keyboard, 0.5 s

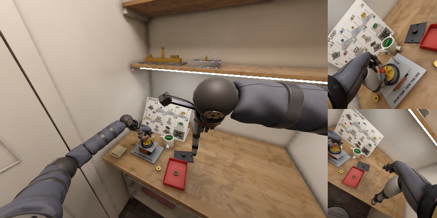R 114 270 283, 0 100 0, 38 0 93, 96, tips 15 -12 123, 21 106 124, 4 106 125, -13 107 122, -28 104 102. L -120 540 559, 0 100 0, -73 0 -69, 5, tips 18 -32 107, 18 -60 108, 6 -45 65, -10 -42 58, -22 -41 52. Base. Camera 653, 0 48 88, 100 0 0

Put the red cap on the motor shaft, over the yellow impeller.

L> f10 w1 x5
